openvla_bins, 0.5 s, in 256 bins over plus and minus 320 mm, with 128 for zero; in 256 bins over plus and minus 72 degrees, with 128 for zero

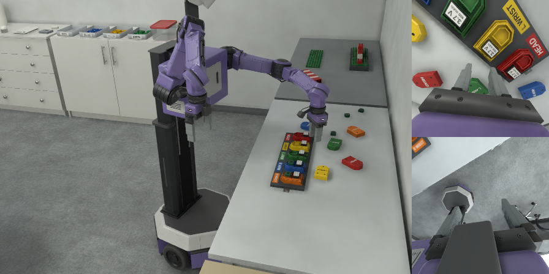R -23 -18 1506, 5 87 48, -55 43 -72, 94. L 492 -2 1870, 5 88 48, -25 -45 86, 40. Base. Camera 1778, -5 -87 -48

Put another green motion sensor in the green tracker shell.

128 128 128 128 128 128 255 166 112 167 125 64 93 108 128 128 128
